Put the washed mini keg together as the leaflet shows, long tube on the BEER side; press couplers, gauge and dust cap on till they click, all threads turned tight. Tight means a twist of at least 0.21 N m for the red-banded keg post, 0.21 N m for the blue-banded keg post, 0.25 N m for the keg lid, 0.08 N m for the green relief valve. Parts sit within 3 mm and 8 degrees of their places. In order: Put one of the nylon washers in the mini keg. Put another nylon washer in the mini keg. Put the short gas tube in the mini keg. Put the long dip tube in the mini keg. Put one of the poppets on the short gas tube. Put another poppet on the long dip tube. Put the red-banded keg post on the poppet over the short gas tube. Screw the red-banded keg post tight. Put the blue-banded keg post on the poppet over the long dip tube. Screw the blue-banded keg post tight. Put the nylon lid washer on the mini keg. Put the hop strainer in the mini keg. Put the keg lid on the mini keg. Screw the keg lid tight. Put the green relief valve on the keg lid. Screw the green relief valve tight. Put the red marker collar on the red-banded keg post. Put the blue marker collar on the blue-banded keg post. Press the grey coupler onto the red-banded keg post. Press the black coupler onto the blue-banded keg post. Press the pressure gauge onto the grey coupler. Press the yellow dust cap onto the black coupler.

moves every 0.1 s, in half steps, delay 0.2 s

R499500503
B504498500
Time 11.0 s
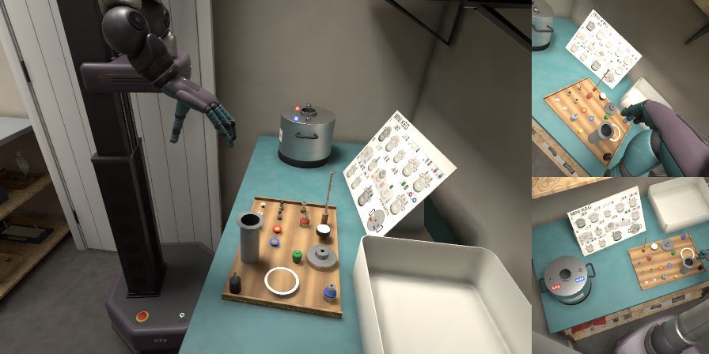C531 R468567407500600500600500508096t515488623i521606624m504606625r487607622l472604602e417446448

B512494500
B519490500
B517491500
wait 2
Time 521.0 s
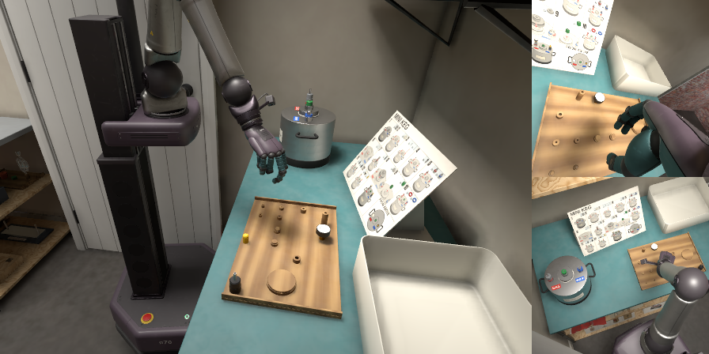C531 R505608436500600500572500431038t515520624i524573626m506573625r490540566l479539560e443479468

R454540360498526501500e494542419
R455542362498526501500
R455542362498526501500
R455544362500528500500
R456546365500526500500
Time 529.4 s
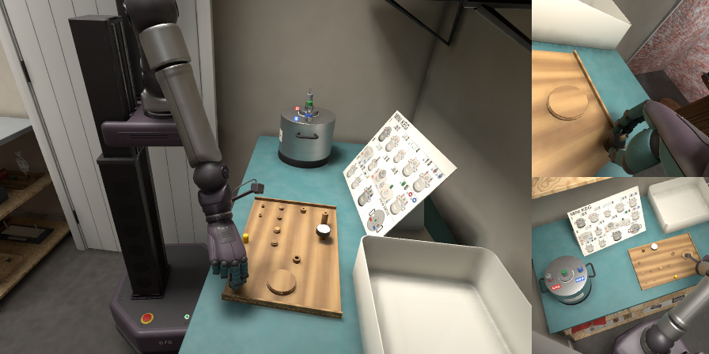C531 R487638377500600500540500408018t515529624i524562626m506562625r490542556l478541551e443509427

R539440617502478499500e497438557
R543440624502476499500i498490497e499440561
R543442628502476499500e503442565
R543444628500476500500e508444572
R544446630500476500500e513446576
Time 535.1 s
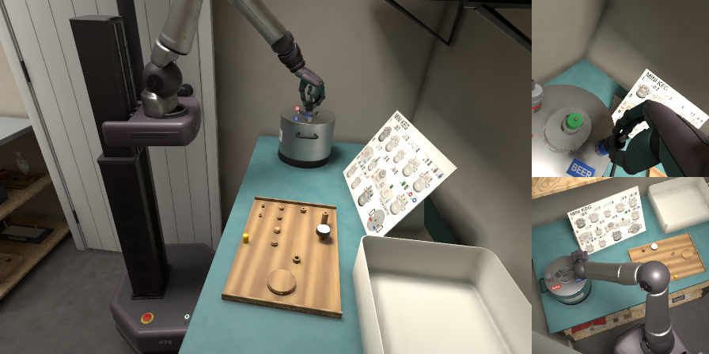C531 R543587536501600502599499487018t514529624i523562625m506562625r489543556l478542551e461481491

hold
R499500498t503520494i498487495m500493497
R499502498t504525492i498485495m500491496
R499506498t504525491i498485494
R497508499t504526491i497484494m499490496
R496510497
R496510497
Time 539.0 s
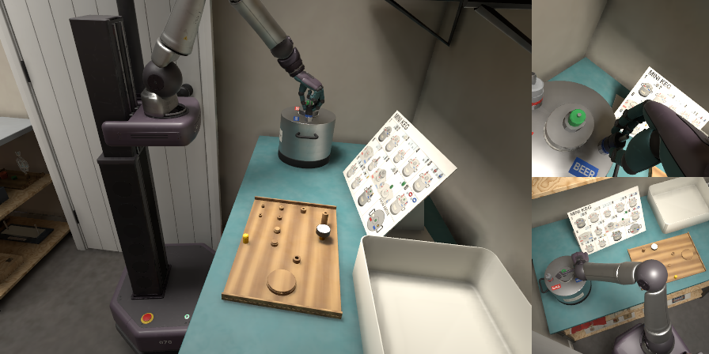C531 R543590536502600501599499487017t515529624i525561625m505562625r489543556l478542551e463482491

Rt500498500i500502500m500502500
Rt500497500i500504500m500504500
R496500497t500493500i500509500m500508500r500499501l500499501
Rt501494499i499508500r500499502l500500503
Rt501497500m501505500r500498506l501498505
Rr500499504l501499503
Rt500501500i499500500l501498505
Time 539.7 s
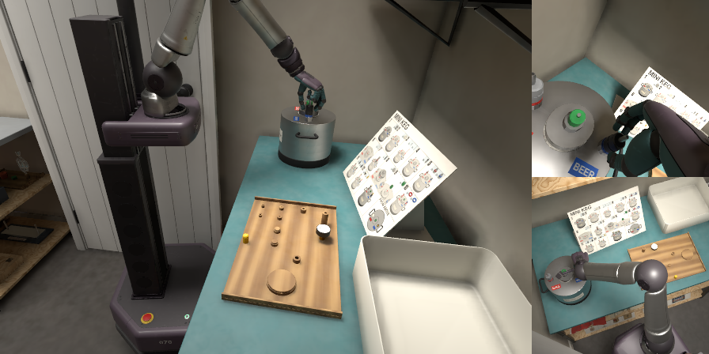C531 R543590536502600502599499487033t515522624i525570625m505570625r490542557l478541553e463482491

Rr500500502l501499504
Rl501499503
Rr500500502l500500502
Rr500500502l500500501
Rr500500502
R499496498r500500502
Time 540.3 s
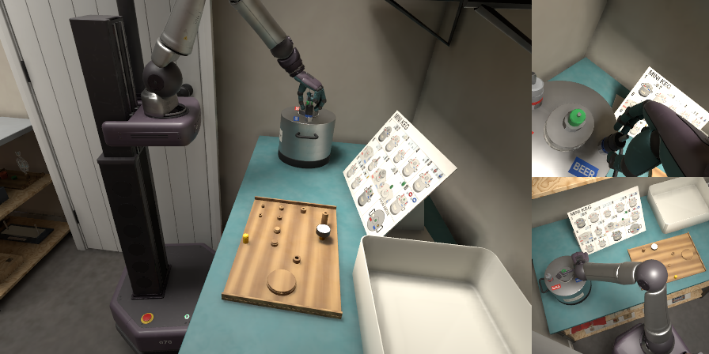C531 R543590536502600502599499487033t515523624i524571625m506571625r490541563l478539559e463482491

R499476498r500500502
R498452496t500496500i500504500m500504500
R498436477500504500500t500491500i500509500m500509500
R498436450500508500500
R498464414500516500500
R499498385500520500500
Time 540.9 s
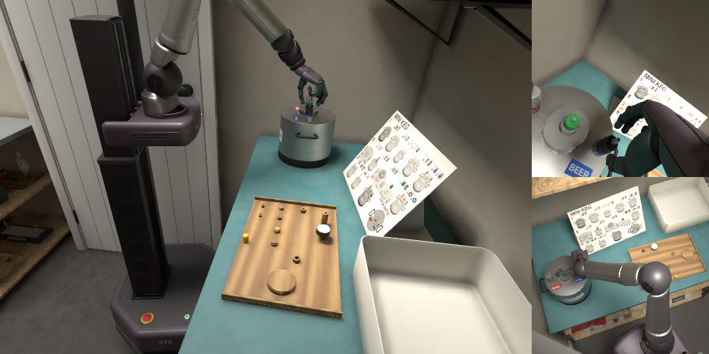C531 R543583535502600502599499486045t515517624i524577625m506577625r490540566l478539560e460480490

R499528367498524501500
R500544360498526501500
R498552360498526501500
R498554360500526500500
R497556361500526500500
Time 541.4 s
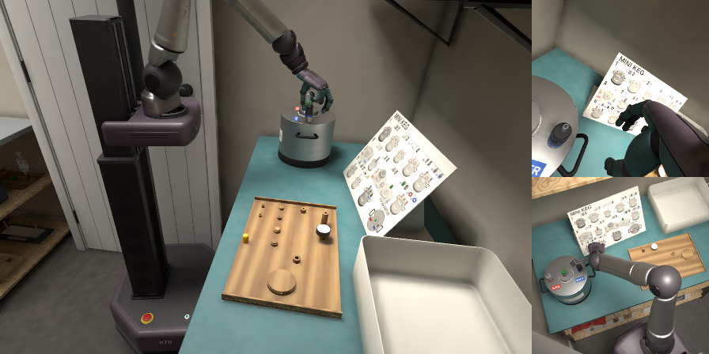C531 R543585512501600501596499472051t515514624i524579625m506580625r490540566l478539560e453478486

R497558361500526500500
R497560361500526500500
R499562362500528500500
R499562362500528500500
R499562362498528501500
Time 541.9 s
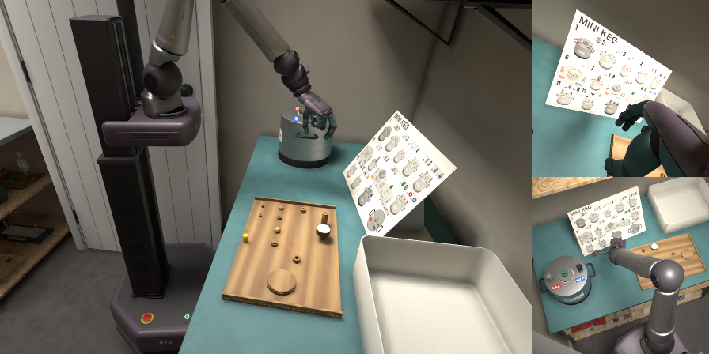C531 R543597485501600501589499455051t515514624i524579625m506580625r490540566l478539560e457480481

R498564363498526501500
R498564365498526501500
R498566365500526500500
R497568368500526500500
R497570368500526500500
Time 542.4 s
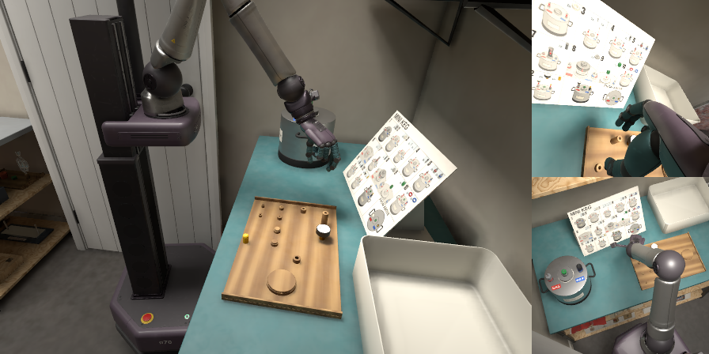C531 R544610457500600500580500440051t515514624i524579625m506580625r490540566l478539560e466486474

R498572369498526501500
R499572376498526501500
R498574383498526501500
R498568410499520498500
R499560438499514498500
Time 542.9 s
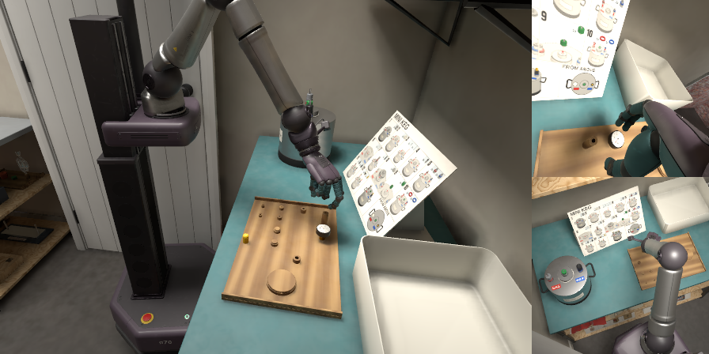C531 R544624432500600500568501426051t515514624i524579625m506580625r490540566l478539560e475497463

R498542470
R498522487
hold
hold
hold
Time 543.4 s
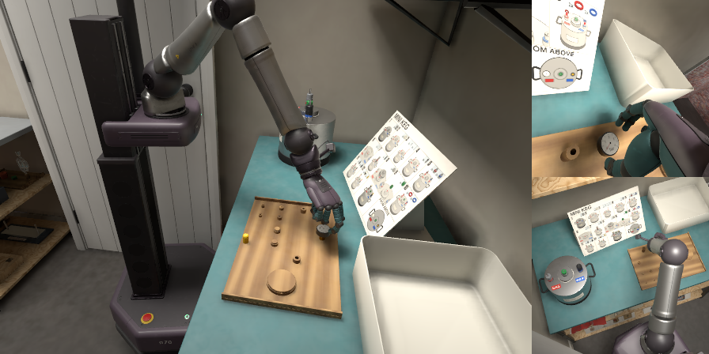C531 R544634421500600500562500421051t515514624i524579625m506580625r490540566l478539560e480507456

hold
hold
hold
R498498505
hold
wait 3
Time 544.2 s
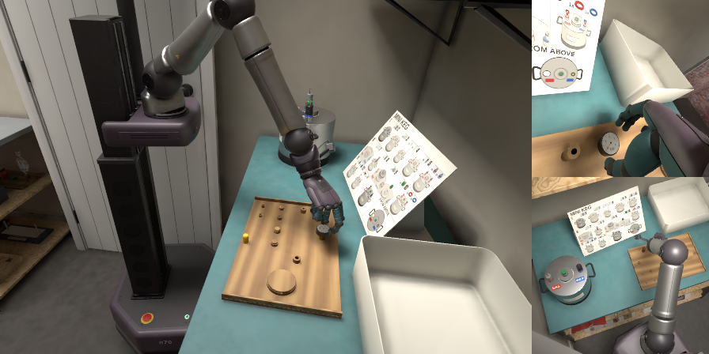C531 R544634422500600500562500421051t515514624i524579625m506580625r490540566l478539560e480507456

R500516500
R500532500
R501542502
R501538502
R500526500
hold
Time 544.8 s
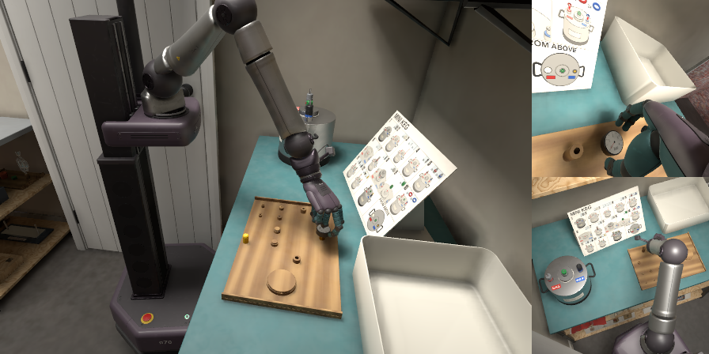C531 R544638422500600500562500421051t515514624i524579625m506580625r490540566l478539560e482510455

hold
Rt500506500i500495500m500495500
hold
Ri500495500m500495500
Rt500504500i500495500m500495500
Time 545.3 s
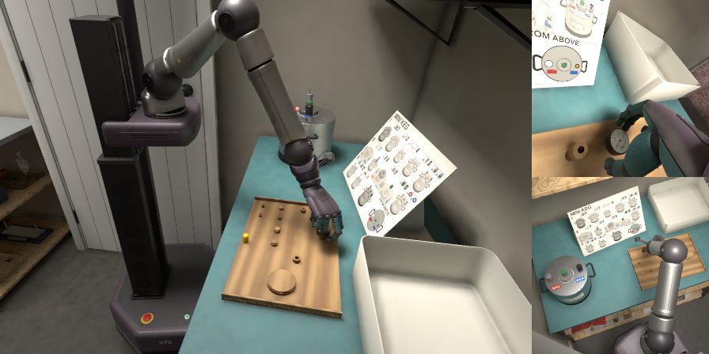C531 R545641422500600500562500421049t515515624i524579625m506579625r490540566l478539560e483513453

Rt500504500i500495500m500495500
Ri500495500m500495500
Rt500499500i500499500m500495500
Rt500506499i500497499m500498499
Rt501513497i499495498m500496498r500500497l501500498
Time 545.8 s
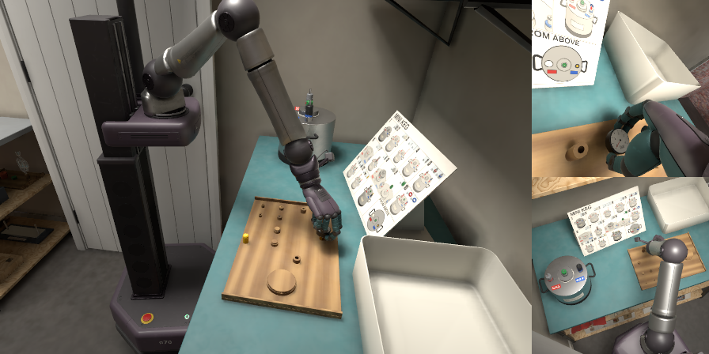C531 R545641422500600500562500421036t515520625i524571626m506571625r490540566l478539560e483513453

Rt501517497i499494499m500496498
Rt501512498i499495499m500496499r500500497l501501497
Rt501512498i499493499m500495499r500500497l501501497
hold
R498498501m500494498r500500497l500500498
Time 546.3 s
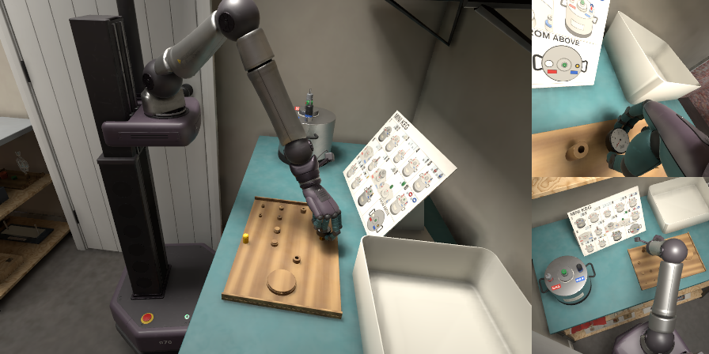C531 R545641422500600500562500421034t515522624i524571625m506571625r490540563l479539557e483513453

Rr500501497l500500498
Rt500513497m500494498l500500498
Rr500501497l500501498
R498490501t500514497i499492498m500494498l500501498e496496500
R498478501t501514497m500493498r500501498e492486506
R504460507l500501499e489474514
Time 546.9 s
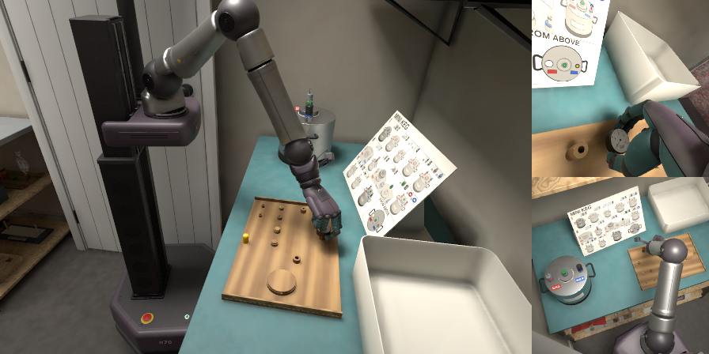C531 R545641422500600500562500421034t515522624i523571625m506570625r490541558l479540553e483513453

R514444515500496500500t501515497r500501499l500501499
R523432538500488500500
R531422567500482500500t501516496i499492498r500501499
R529416595500478500500
R527416614500476500500
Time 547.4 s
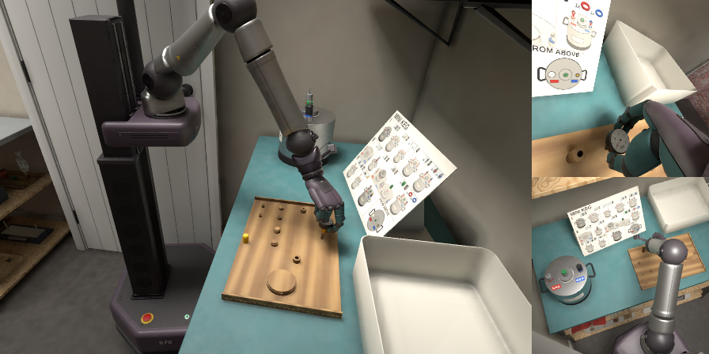C531 R547634424500600500563500422034t515522624i523570625m506570625r490542556l478542551e481508457

R523420625500474500500i499491498m500492497
R519426629500474500500
R514428633501474502500
R511430632500474500500
R510432633500474500500
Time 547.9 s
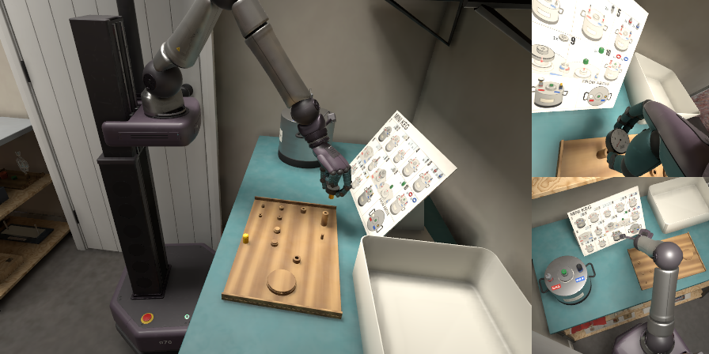C531 R552618445500600500575500434033t515522624i524570625m506570625r490543556l478542551e476496467

R509436636500472500500
R506438635500474500500
R505438638501474502500
R504438636501474502500
R502440637501474502500
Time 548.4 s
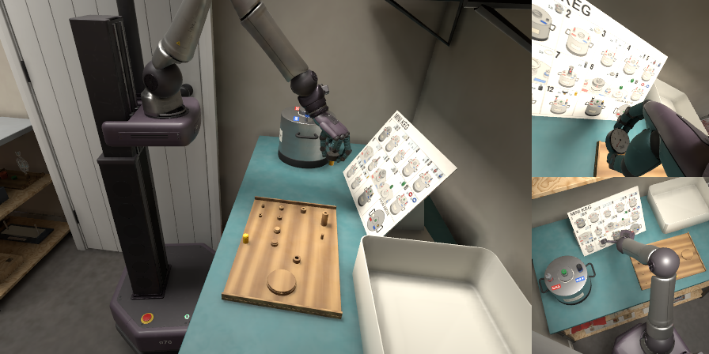C531 R555605472500600499586500448033t515522624i524570625m506570625r490543556l478542551e470488476

R502440637502474499500
R501442638502474499500
R501442638500474500500
R500444640500474500500
R497446640500474500500
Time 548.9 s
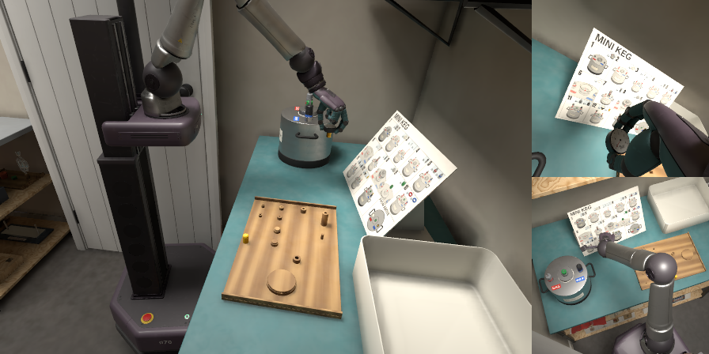C531 R555593499500600500593500464033t515522624i524570625m506570625r490543556l478542551e465484481

R497446640500474500500
R495446640500474500500
R493448641500474500500t502517496m499493498
R491450640502474499500
R490450639502474499500
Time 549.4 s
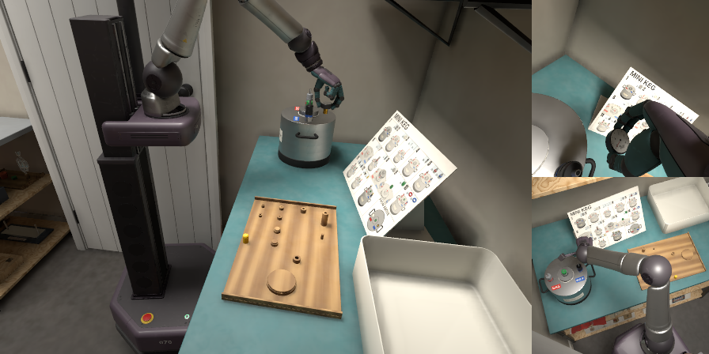C531 R555583527500600499598500481033t515522624i524570625m506570625r490543556l478542551e466484486

R486452640503474501500
R485456641503474501500
R478462638500474500500
R471470628500476500500e521516548
R466484603500480500500
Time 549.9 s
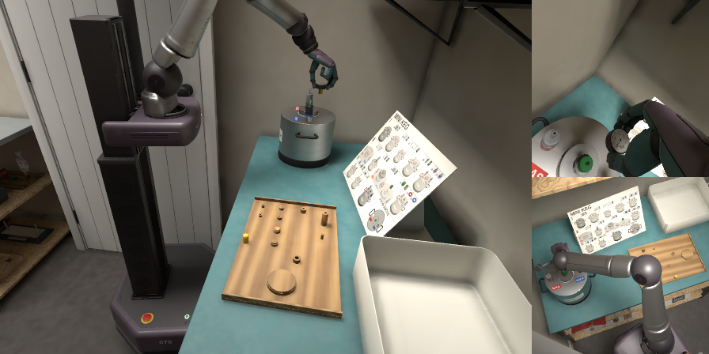C531 R554573555500600500600500499033t515522624i524570625m505570625r490543556l478542551e470486493

R467504570502486499500
R475514535502490499500
hold
hold
R496500500
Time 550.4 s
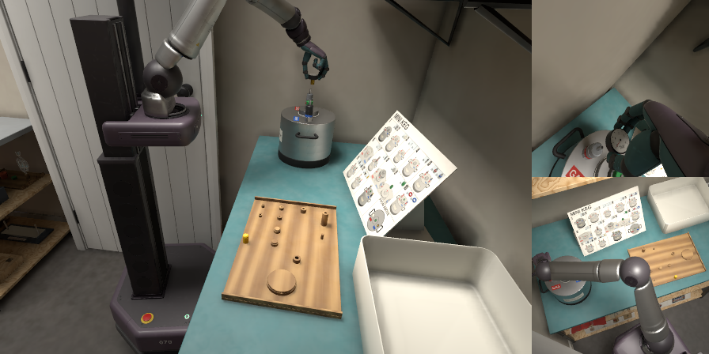C531 R548571575500600500599500512033t515522624i524570625m505570625r490543556l478542551e473489500

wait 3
R498498496
R499498494
Rt500516496
hold
hold
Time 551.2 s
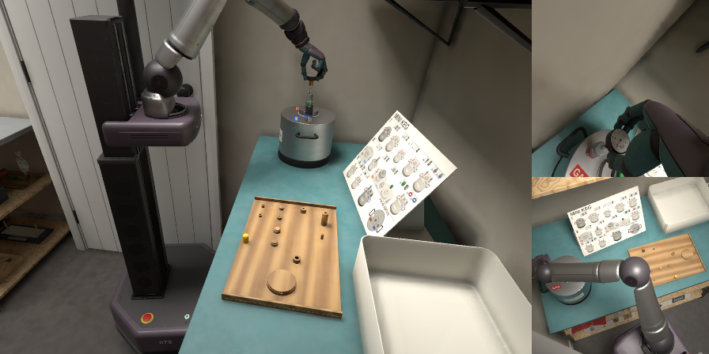C531 R547572575500600500599500514033t515522624i524570625m505570625r490543556l478542551e473489500

hold
R496500497
R496504497
R496508497502500499500
R496510497
R498510496
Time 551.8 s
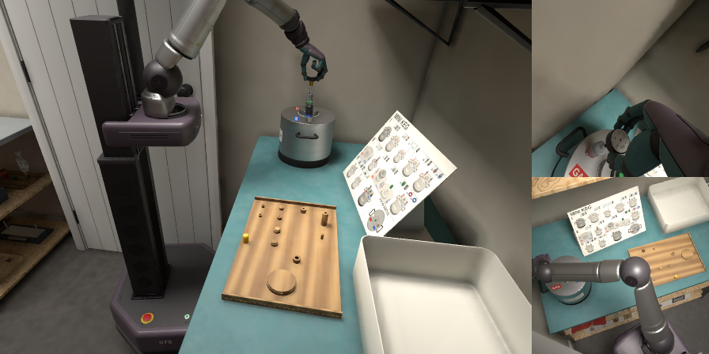C531 R547572575500600500599500513033t515522624i524570625m505570625r490543556l478542551e473488500

R498510496
R499510498
R497508499
R497506499
R496506497
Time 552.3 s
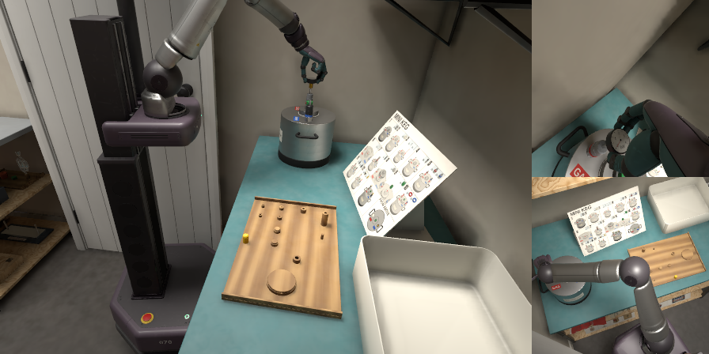C531 R547575575500600501599500513033t515522624i524570625m505570625r490543556l478542551e474489500

R498506496
R498506496
R498506496
hold
hold
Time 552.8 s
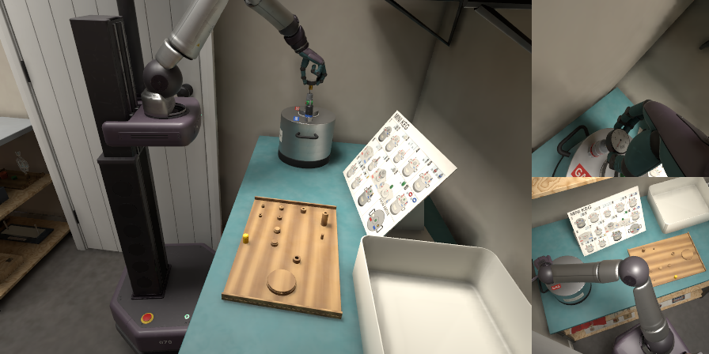C531 R547576575500600501599500514033t515522624i524570625m505570625r490543556l478542551e474489500

hold
hold
Rt502523494i499488497m500489496
R497504499t502524493
R497508499t502525493i499487497m500488496
R497510499
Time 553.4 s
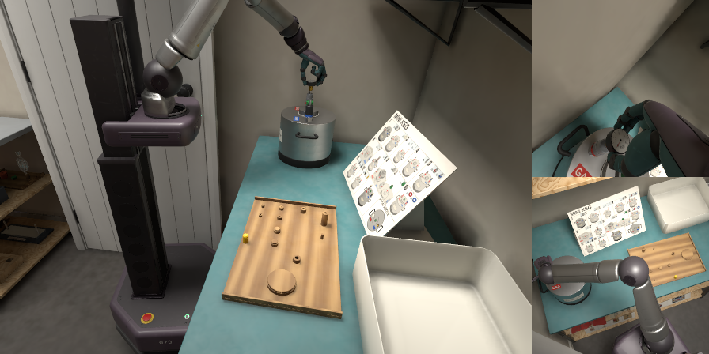C531 R547577575500600501599500514033t515522624i524570625m506570625r490543556l478542551e474489500

R498510496
R498510496
R498510496
R498512496
R498512496
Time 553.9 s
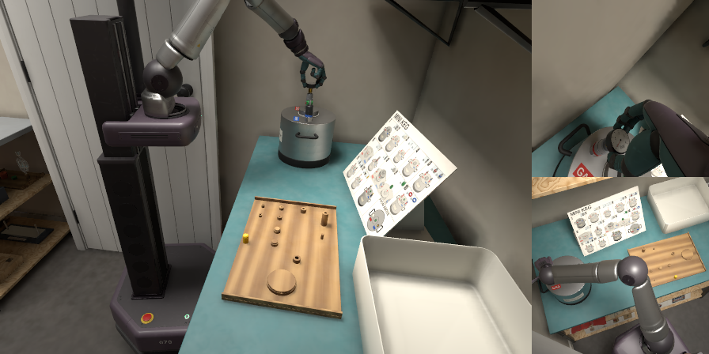C531 R547579575500600501599500513032t515523624i524570625m506570625r490543556l478542551e475490501

R496512497
R496516497
R498518496
R498520496
hold
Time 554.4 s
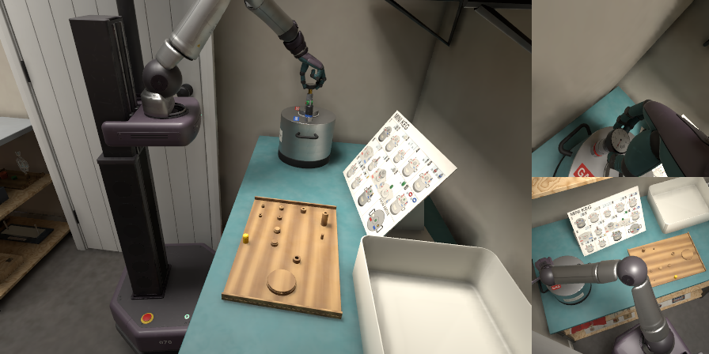C531 R547581575501600501599499514032t515523624i524570625m506570625r490543556l478542551e476490501

hold
hold
R496504497
R496494497
R496492497
R496492497
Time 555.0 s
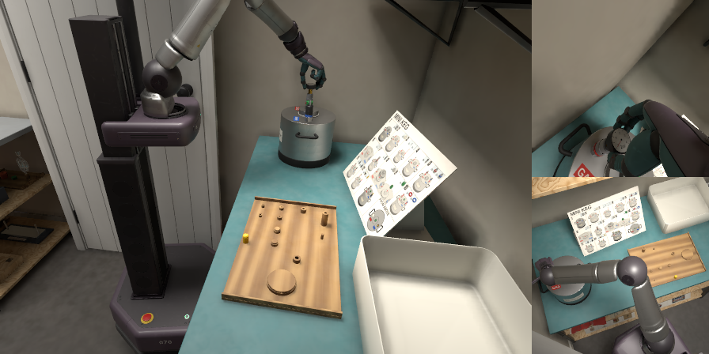C531 R547581575501600501599499514032t514523624i525569625m506569624r490543556l478542551e476491501

hold
hold
Rt503525493i497487497
hold
hold
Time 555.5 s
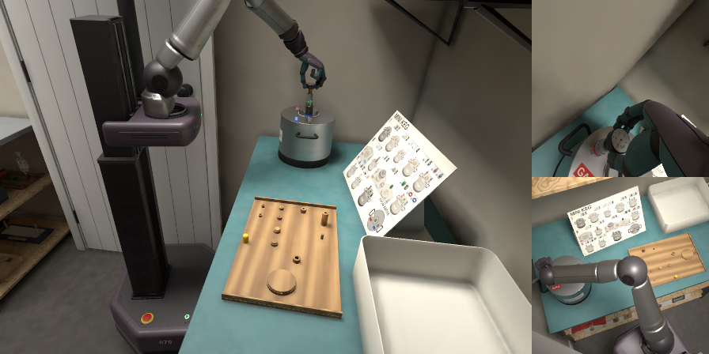C531 R547580575500600501599500513032t515523624i525569625m506570625r490543556l478542551e476490501

R498500496
R498504496
R498508496
R499512498
R498514496
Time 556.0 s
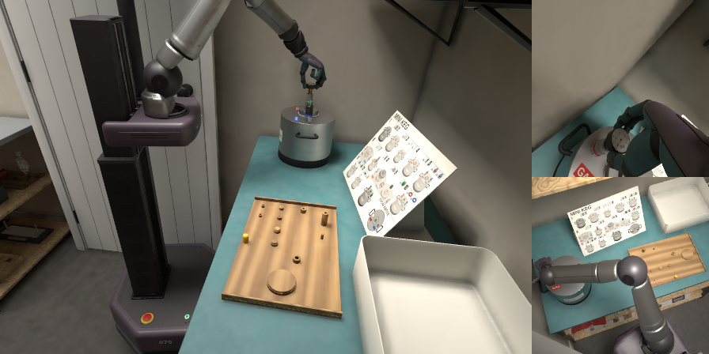C531 R547580575500600501599500514032t516523624i524570625m505570625r490543556l478542551e476490501

R498516496
R498518496
hold
hold
hold
R496504497
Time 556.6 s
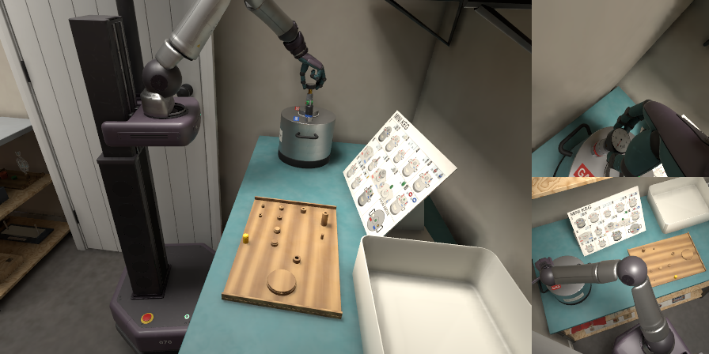C531 R547581575501600501599499513032t516523624i524570625m505569624r490543556l478542551e476491501

R496494497
R498492496
hold
hold
R496494497
Rt501525493m501489497
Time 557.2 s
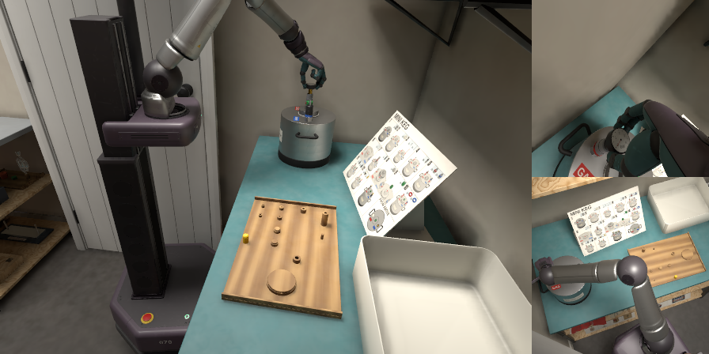C531 R547580575500600501599500513032t516523624i524570625m505570625r490543556l478542551e476491501

hold
hold
hold
R499502498
R499504498
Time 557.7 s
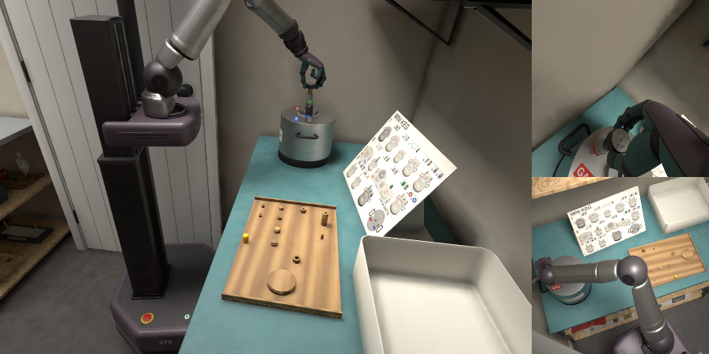C531 R547580575500600501599500513032t515523624i524570625m506570625r490543556l478542551e476490501

R498508496
R496508497
R496510497
R498514496
R498516496
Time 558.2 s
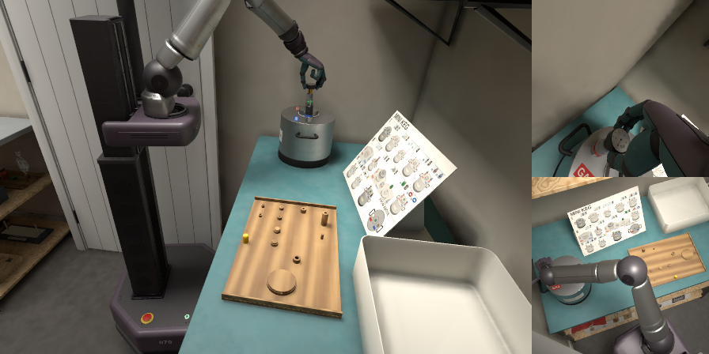C531 R547581575501600501599499513032t515523624i524570625m506570625r490543556l478542551e476490501

R498518496
hold
R496518497
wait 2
R498504496499500503500
R498492496
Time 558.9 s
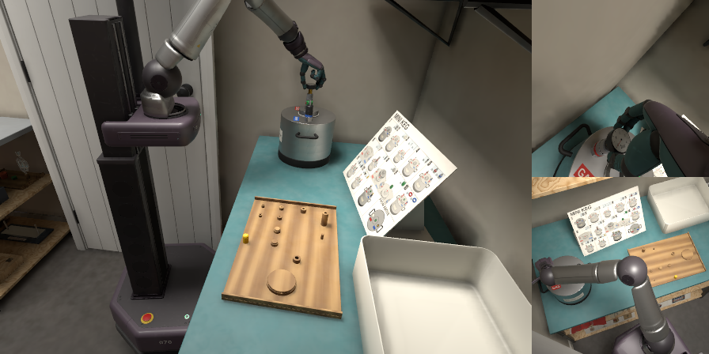C531 R547581575501600501599499513032t515523624i524570625m506570625r490543556l478542551e476491501

R498490496
hold
hold
hold
R496498497
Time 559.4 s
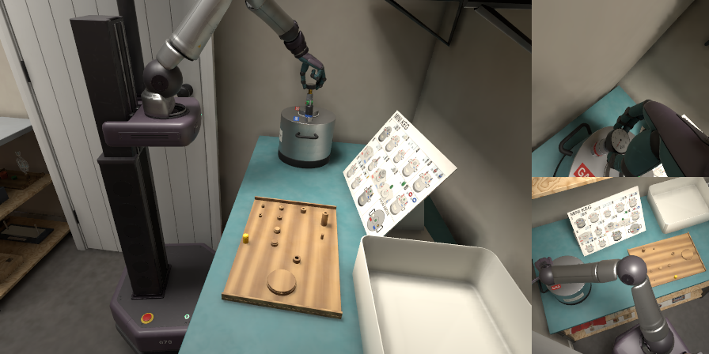C531 R547581575500600501599500513032t515523624i524570625m506570625r490543556l478542551e476491501

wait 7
Rt501524493
Rt500512498i499494499m500494499
Rt500499500i500501500m500501500
Rt500498500i500502500m500502500
Rt500496500i500504500m500504500
Rt500494500i500506500m500506500r500498502l500499502
Rt500496500r500499504l501498503
Ri500503500m500503500r500497505l501498506
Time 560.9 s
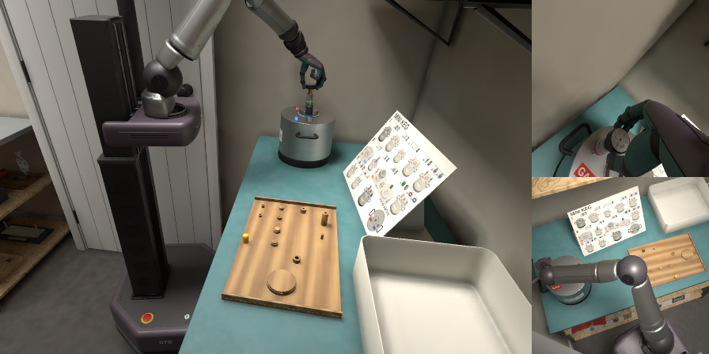C531 R547581575500600501599500513038t515520624i524573626m506573626r490543556l478542551e476491501

Ri500500499r500499506
Ri500499500m500499500
Rr500500504l500500502
Rl500500502
Rr500500502
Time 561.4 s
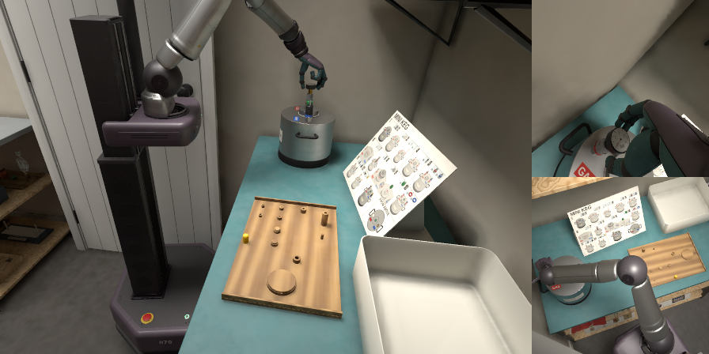C531 R547581575500600501599500513046t515516624i524577625m506577626r490540563l479539557e476491501

hold
hold
R500472496t500505500i500494500m500494500
R503450488500504500500
R504452449500512500500t500505500i500494500m500494500
R502474408500520500500t500504500i500495500m500496500
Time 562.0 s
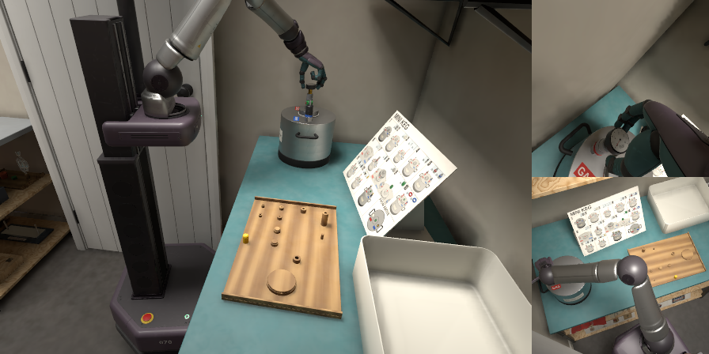C531 R547579575500600501599500513040t515518624i524574626m506574626r490540566l478539559e476491501

R491504373500526500500t500504500i500497500
R482522359500530500500t500504500
R471534354500530500500t501513497i499493498m500493497r500500499
R465538357500530500500t500502500i500500499m500499500r500500501
R461542357500532500500i500501500m500501500
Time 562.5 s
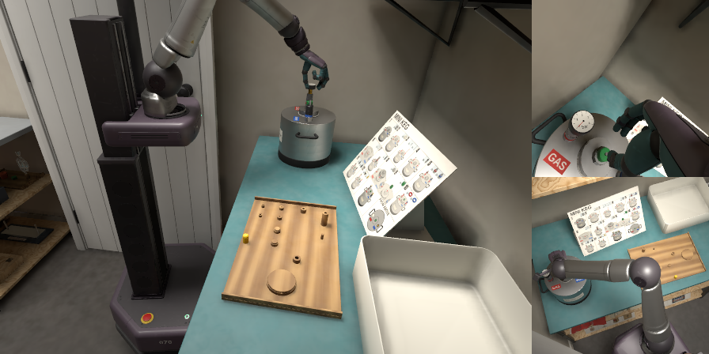C531 R547577556500600501600500499028t515525624i524568626m506568626r490540566l479539559e468485494

R457542358500532500500r500500501
R455546357498532501500
R454546360498532501500
R454548360498532501500
R452546361500532500500
